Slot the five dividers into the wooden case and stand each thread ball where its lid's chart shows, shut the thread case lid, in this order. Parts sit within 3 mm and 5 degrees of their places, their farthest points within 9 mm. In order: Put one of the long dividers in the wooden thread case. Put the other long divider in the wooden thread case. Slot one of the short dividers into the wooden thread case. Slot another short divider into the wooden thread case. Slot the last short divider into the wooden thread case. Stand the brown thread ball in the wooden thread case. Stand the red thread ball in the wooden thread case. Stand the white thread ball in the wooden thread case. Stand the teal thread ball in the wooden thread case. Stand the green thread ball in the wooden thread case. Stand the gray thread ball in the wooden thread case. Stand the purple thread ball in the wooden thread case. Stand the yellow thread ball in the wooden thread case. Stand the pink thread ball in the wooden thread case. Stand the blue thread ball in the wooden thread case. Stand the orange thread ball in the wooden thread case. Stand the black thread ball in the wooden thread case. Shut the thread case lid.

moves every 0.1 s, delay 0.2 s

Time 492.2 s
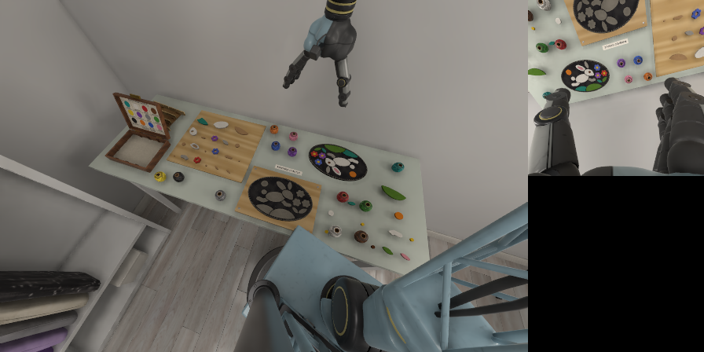C561 R541587373501600500420501560152t500408676i530590678m500590678r470590678e561503260 E537561

hold
B500500502
B500500506
B500500512
B500500518
B500500524
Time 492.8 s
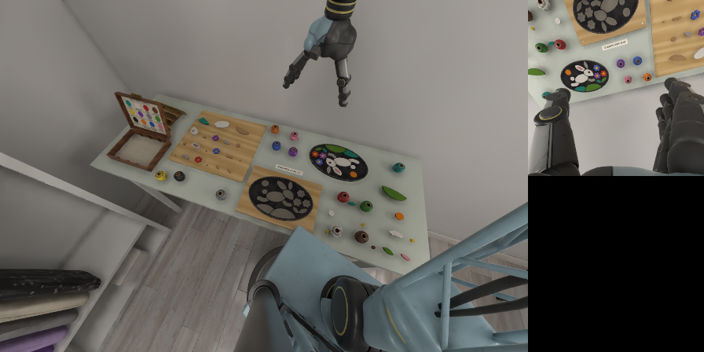C561 R541587373501600500420501560152t500408676i530590678m500590678r470590678e562503260 E537561

R499500500 B500500530
B500500535
B500500541
B500500546
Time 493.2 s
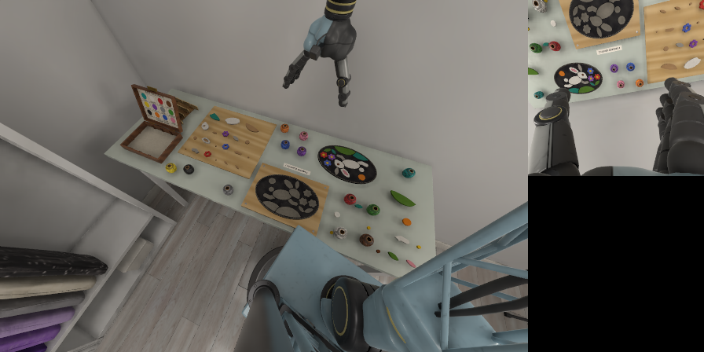C561 R541587373501600500420501560152t500408676i530590678m500590678r470590678e562503260 E537561

B500500551
R499500499 B500500556
B500500561
B500500565
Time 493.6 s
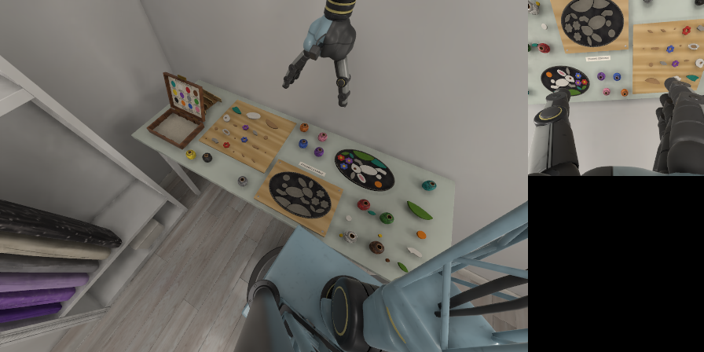C561 R541587373501600500420501560152t500408676i530590678m500590678r470590678e562503260 E537561

B500500568
B500500572
B500500575
R499499500 B500500578
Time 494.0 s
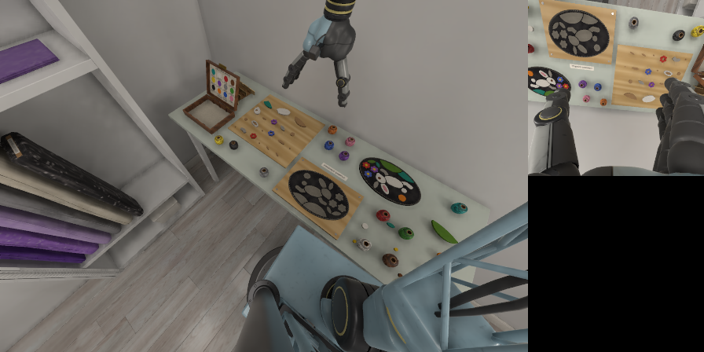C561 R540587373501600500420501560152t500408676i530590678m500590678r470590678e561503260 E537561

B500500581
B500500583
B500500584
B500500584
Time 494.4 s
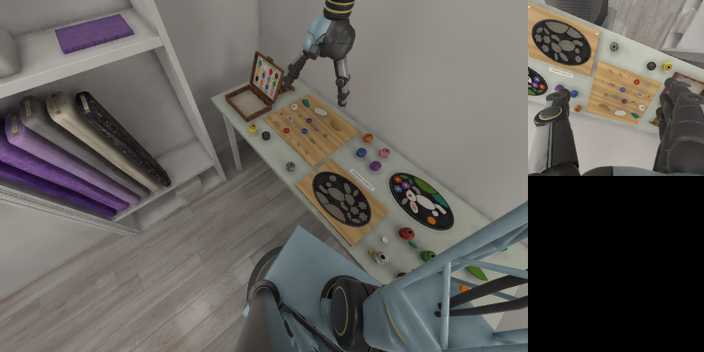C561 R540587373501600500420501560152t500408676i530590678m500590678r470590678e563503260 E537561

B500500585
B500500586
B500500586
B500500585
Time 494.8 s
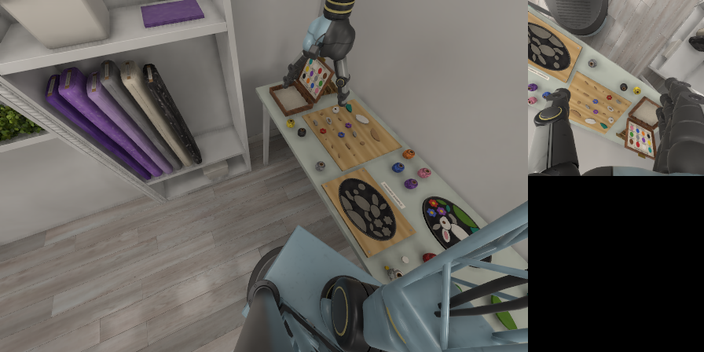C561 R540587373501600500420501560152t500408676i530590678m500590678r470590678e561503261 E537561

B500500584
B500500582
B500500580
B500500578
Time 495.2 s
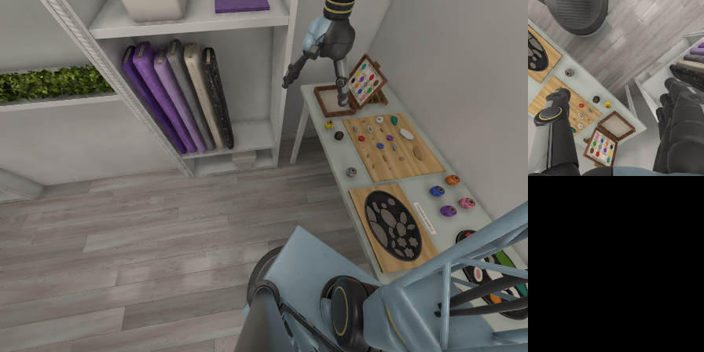C561 R540587373501600500420501560152t500408676i530590678m500590678r470590678e563503260 E537561

B500500575
B500500572
B500500568
R501500500 B500500565
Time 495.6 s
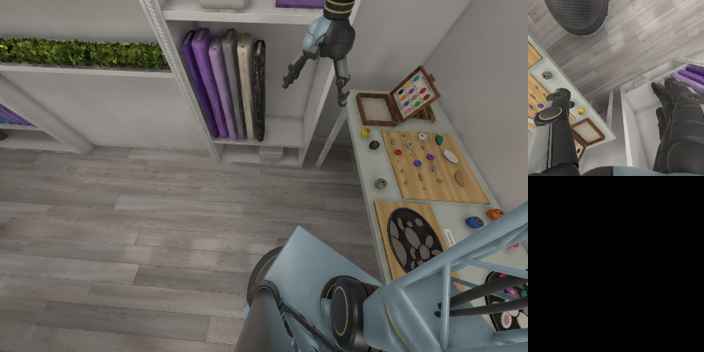C561 R540587373501600500420501560152t500408676i530590678m500590678r470590678e563503260 E537561

B500500560
B500500556
B500500551
R501500499 B500500546
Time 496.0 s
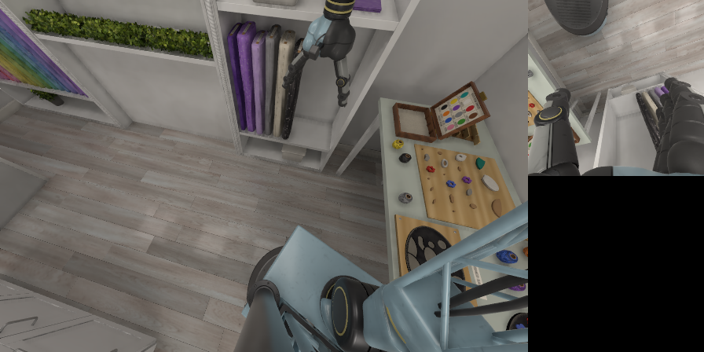C561 R540587373501600500420501560152t500408676i530590678m500590678r470590678e562503260 E537561

B500500540
B500500535
B500500529
B500500524
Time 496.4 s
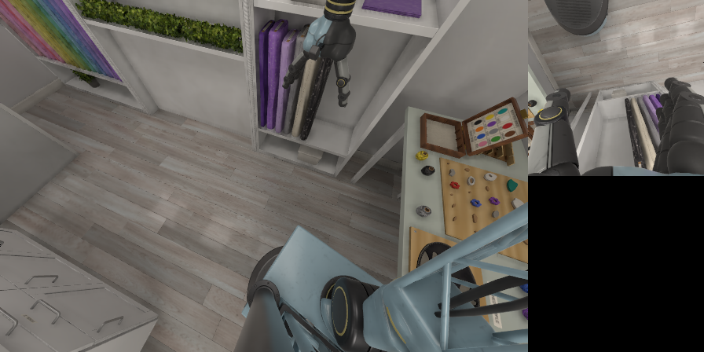C561 R540587373501600500420501560152t500408676i530590678m500590678r470590678e561503260 E537561

R501500500 B500500518
R502500500 B500500512
hold
B505500501
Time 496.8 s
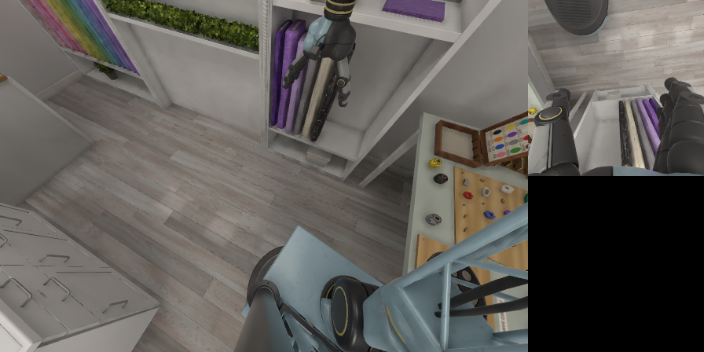C561 R541587373501600500420501560152t500408676i530590678m500590678r470590678e562503260 E537561

B515500499
B527500499
B539500499
B550500500
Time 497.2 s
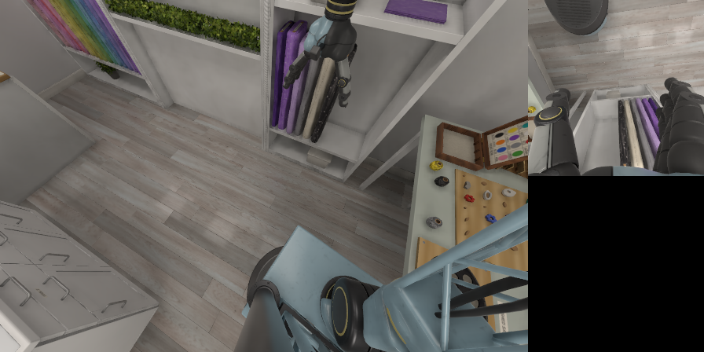C561 R541587373501600500420501560152t500408676i530590678m500590678r470590678e561503259 E537561

B559500500
B564500500
B567500499
B568500499
